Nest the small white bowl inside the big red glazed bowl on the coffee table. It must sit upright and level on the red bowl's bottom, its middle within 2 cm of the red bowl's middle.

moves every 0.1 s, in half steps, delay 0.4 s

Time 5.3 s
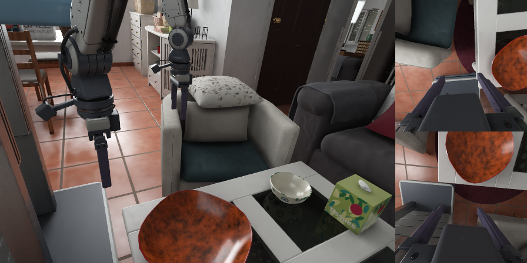C529 R455589352500600500544500410080e482462327 L489590441500600500544500410080e461458447

hold
R505498503 L499498503
R513496506500498500496 L497494505
R531494517500494500500 L495488510
R551490528500490500497 L494484513
R576484541500484500500 L493478517
R597478553500480500500 L492474520
R613476562500476500500 L490470520
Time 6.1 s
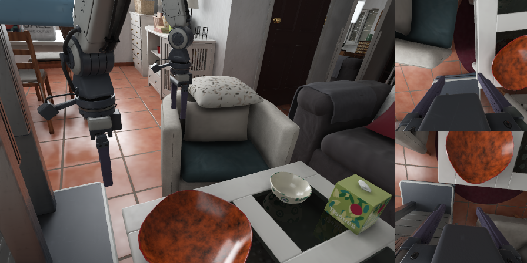C529 R456589353500600500545500411076e483461328 L488589441500600500544500410080e461458448

R621474568500472500496 L490468520
R624474571502470499500 L489464518
R624474571502468499500 L492460520
R624474571501466497500 L490456520
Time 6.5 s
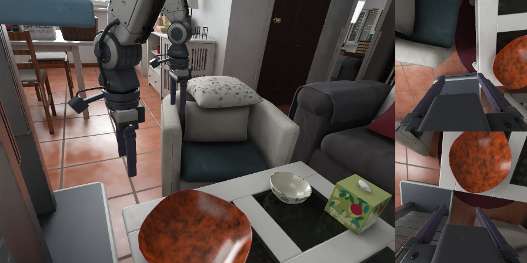C529 R469586359499600500553500415074e493456343 L487586444500600500544500410080e460454449

R626474571499466498495 L492454520
R626474571499464498500 L491452518
R628474570500464494500 L492450515
R628476570499464490500 L492448515
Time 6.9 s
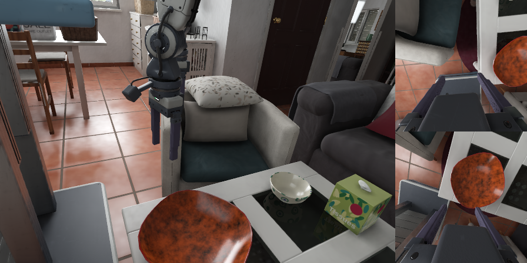C529 R489582371499600500566500425070e498446367 L486580447500600500544500410080e458449452

R630476570498464486496 L492446513
R630476571496464482500 L494446513
R630478571496464480500 L493446511
R630478570496466480500 L495448510
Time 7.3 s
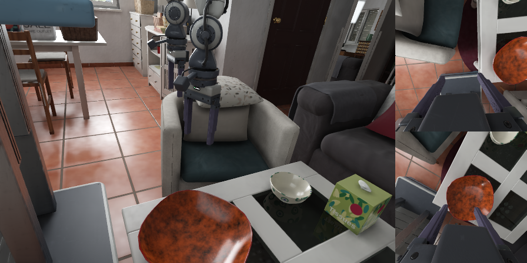C529 R509578383501600500580499440065e497442381 L484572450500600500544500410080e456441454

R630478570494466481496 L495448510
R632480569494468481500 L496450508
R632480569492468482500 L496450508
R629482568492470482500 L497452505
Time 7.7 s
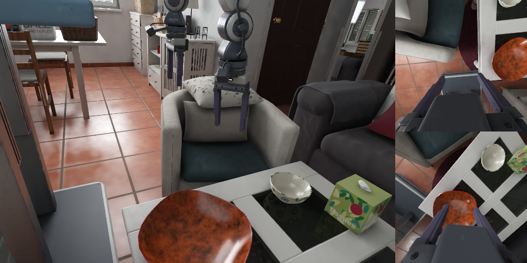C529 R530574394511599499590490457061e497442390 L483563452500600500544500410080e451434456

R622486566493472483496 L497454505
R609490559493476485500 L499456504
R599494552494480487500 L497460505
R581498543495486491500 L497464503
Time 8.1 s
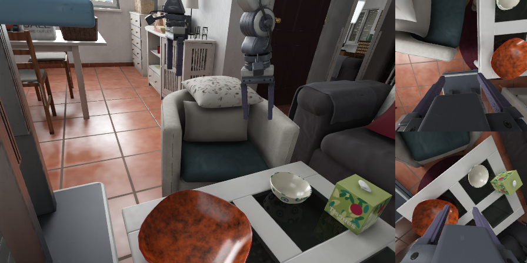C529 R552571405521598498595479475057e498447397 L482555453500600500544500410080e447427458

R567504533496488495495 L497468503
R547508523 L498472501
R531510513 L501476502
R517508507 L500484500
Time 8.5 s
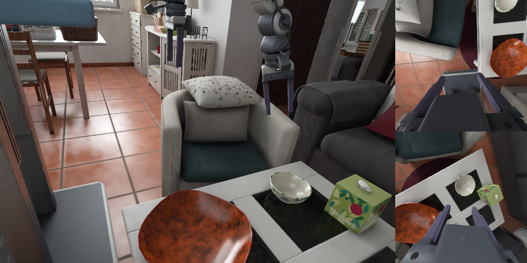C529 R570570415528596498595471489053e500456402 L482548454500600500544500410080e443423459

hold
hold
hold
R500500500
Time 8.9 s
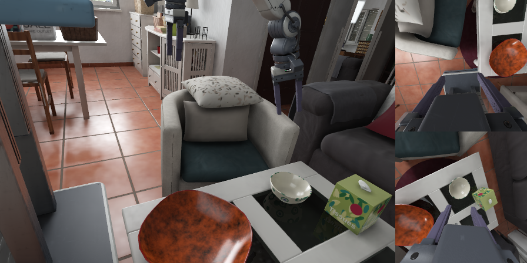C529 R577571419530595498595470493048e502465404 L482543454500600500544500410080e440419459

R500504500 L500502500
R500510500e500510500 L500508500e500510500
R500520500e500520500 L500520500e500520500
R500532500e500532500 L500532500e498532501
R500542500e500542500 L498542501e498544501
R500552500e500552500 L498554501e500552500
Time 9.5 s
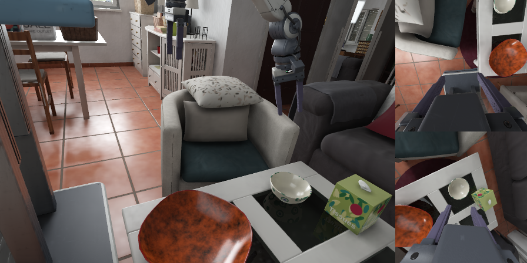C529 R578571419530595498595470493048e502467404 L482542454500600500544500410080e439419459

R500564500e502562499 L500564500e504560501
R500566500e502564499 L500568500e506562500
R500564500e502562499 L500562500e504560501
R500558500e500558500 L500556500e502556499
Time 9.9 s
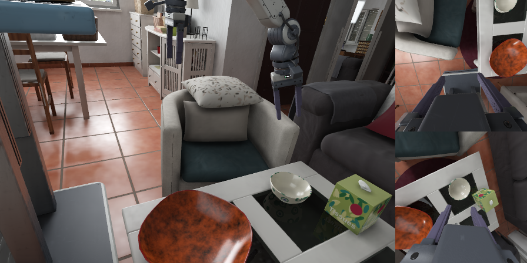C529 R578576419530595498595470493048e502472404 L482547454500600500544500410080e439423459

R500556500e500554500 L500554500e500554500
R500552500e500552500 L500552500e500554500
R500554500e500554500 L500554500e500554500
R500552500e500552500 L500552500e500554500
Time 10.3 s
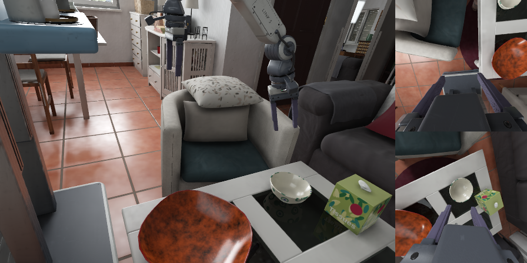C529 R578586419530595498595470493048e502482404 L482558454500600500544500410080e440433459

R500552500e500552500 L500552500e500554500
R500554500e500554500 L500554500e500554500
R500552500e500552500 L500554500e500554500
R500552500e500552500 L500552500e498554501
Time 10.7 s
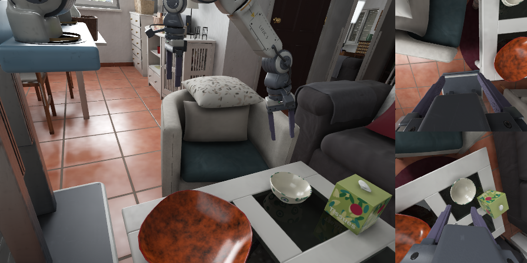C529 R578595419530595498595470493048e502491404 L482566454500600500544500410080e440442459

R500554500e500554500 L500554500e498554501
R500556500e500556500 L500554500e500556500
R500558500e500556500 L500556500e502556499
R500552500e500552500 L500554500e500554500
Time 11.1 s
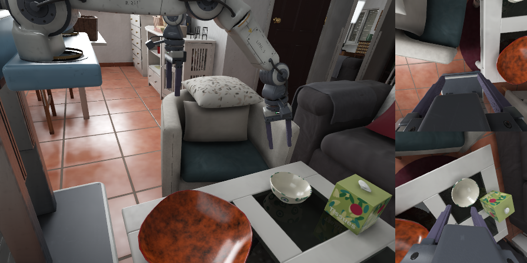C529 R578604419530595498595470493048e502499404 L482575454500600500544500410080e440451459

R500552500e500552500 L500552500e498554501
R500552500e500552500 L500554500e498556501
R500558500e500558500 L500558500e500558500
R500556500e500556500 L500556500e500556500
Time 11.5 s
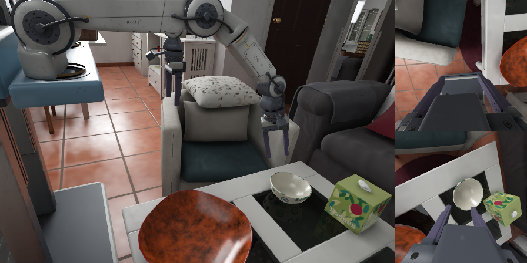C529 R578613419530595498595470493048e502509404 L482584454500600500544500410080e440460459

R500556500e500554500 L500554500e500554500
R500552500e500552500 L500552500e500552500
R500550500e500550500 L500550500e498552501
R500544500e499546498 L500544500e494548500
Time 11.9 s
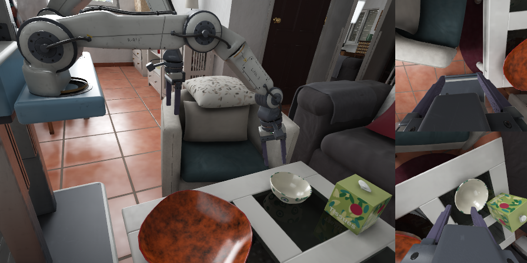C529 R578622419530595498595470493048e502517404 L482593454500600500544500410080e440469459

R500534500e497536499 L500534500e492540501
R500522500 L500522500e494526500
hold
hold
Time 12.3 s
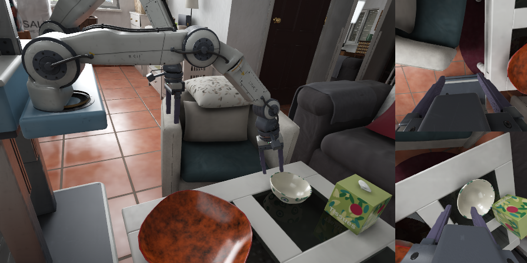C529 R578631419530595498595470493048e502526404 L482602454500600500544500410080e440478459

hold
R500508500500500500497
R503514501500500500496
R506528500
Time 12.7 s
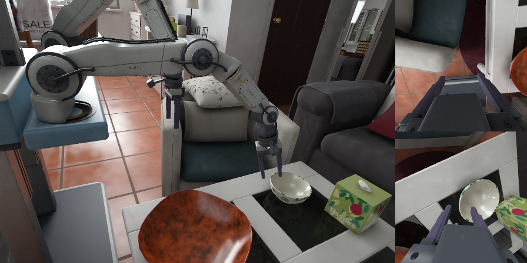C529 R578635419530595498595470493048e502531404 L482606454500600500544500410080e439483459

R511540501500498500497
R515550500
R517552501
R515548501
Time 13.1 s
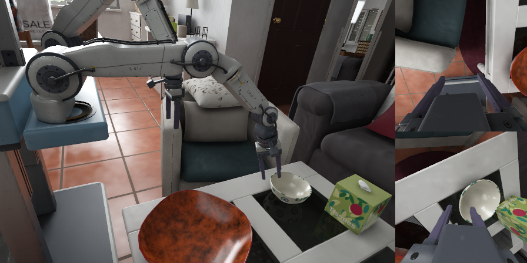C529 R578637419530595498595470493044e502532404 L482607454500600500544500410080e439483459

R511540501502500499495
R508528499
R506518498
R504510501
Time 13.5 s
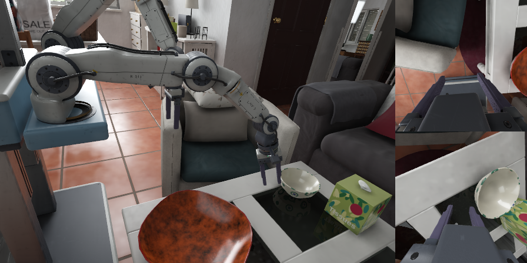C529 R581644419530595498595470494041e503541404 L482607454500600500544500410080e439483459

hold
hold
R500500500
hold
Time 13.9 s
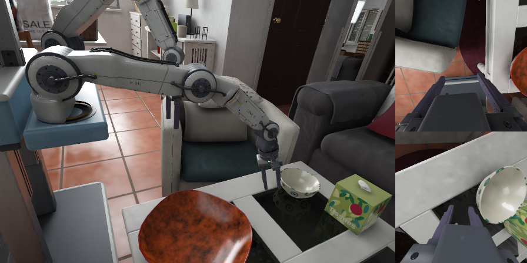C529 R582649419530595499595470494036e503549404 L482607454500600500544500410080e439483459

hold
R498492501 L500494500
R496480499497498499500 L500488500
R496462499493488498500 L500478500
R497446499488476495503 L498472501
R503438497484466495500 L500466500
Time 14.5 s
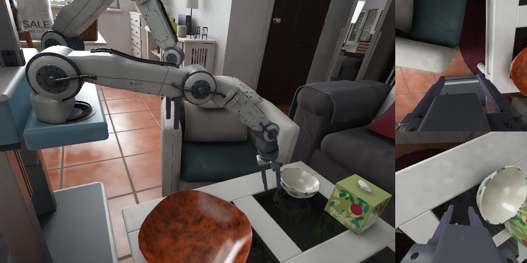C529 R582649419530595499595470494036e503550404 L482607454500600500544500410080e439483459

R511436494481462493504 L500462500
R518440492480460492500 L500460500
R525444492480458492503 L500456500
R532448490480458492500 L500456500
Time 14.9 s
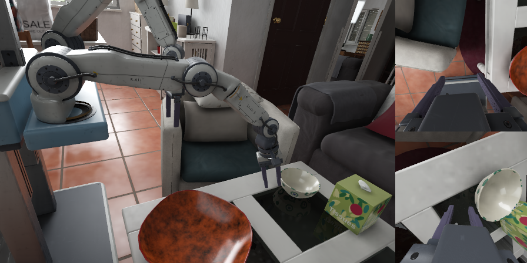C529 R582645419531595497595469500039e503543404 L482604454500600500544500410080e438482459

R539452490480458492503 L500454500
R545456490480458492500 L500456500
R549460490480460492500 L500458500
R549470490483464493500 L500462500
